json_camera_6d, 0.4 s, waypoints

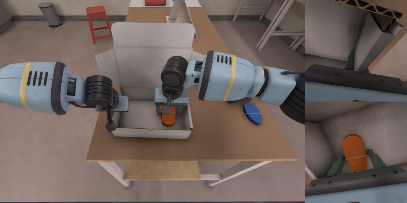R 64 44 559, 0 62 78, -100 -4 3, 70. L -139 36 565, 2 29 96, -100 -3 3, 9. Base. Head 0 52. Camera 485, 0 -62 -78
{"right": {"position": [0.064, 0.044, 0.559], "rotation": [-0.047, 0.784, -0.619, -0.999, -0.039, 0.026], "gripper": 0.070}, "left": {"position": [-0.139, 0.036, 0.565], "rotation": [-0.033, 0.955, -0.294, -0.999, -0.026, 0.028], "gripper": 0.009}, "base": [0.000, 0.000, 0.000], "head": [-0.002, 0.901]}

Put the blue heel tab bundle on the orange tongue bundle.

{"right": {"position": [0.068, -0.002, 0.492], "rotation": [-0.048, 0.784, -0.619, -0.999, -0.040, 0.026], "gripper": 0.070}, "left": {"position": [-0.138, 0.040, 0.571], "rotation": [-0.033, 0.960, -0.277, -0.999, -0.026, 0.028], "gripper": 0.009}, "base": [0.000, 0.000, 0.000], "head": [-0.002, 0.902]}
